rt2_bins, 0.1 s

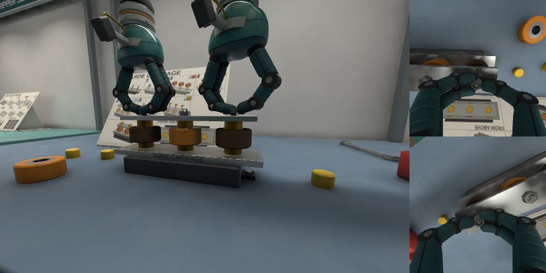R 423 45 103, 0 -1 -100, 41 91 -1, 7, tips 0 -14 129, 12 10 130, -12 11 131. L 426 218 103, 1 -1 -100, 4 100 0, 7, tips 0 13 129, 12 -11 130, -12 -11 130. Base. Camera 182 25 101, 95 27 -14, 27 -96 0

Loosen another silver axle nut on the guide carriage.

0 128 128 128 128 128 128 255 128 127 128 128 128 128 128 128 128 128 128 128 128 128 128 255 128 129 128 128 127 128 128 128 128 128 128 128
